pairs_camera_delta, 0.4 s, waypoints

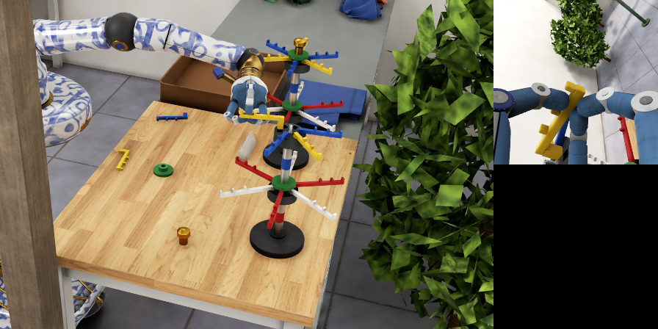R 3 -104 1580, -2 62 -79, -9 78 62, 6, tips 0 -16 133, 7 6 130, -5 6 130. Base. Camera 1132, 7 -83 -55

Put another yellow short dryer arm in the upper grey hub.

position x=+1 y=+6 z=+4 rotation rx=+0.6 ry=-0.3 rz=+0.1 grip=-6 thumb thumb_x=+0 thumb_y=+13 thumb_z=-9 index index_x=-9 index_y=-8 index_z=-8 middle middle_x=+11 middle_y=-9 middle_z=-10 | base forward=+0 left=+0 turn_left=+0.0
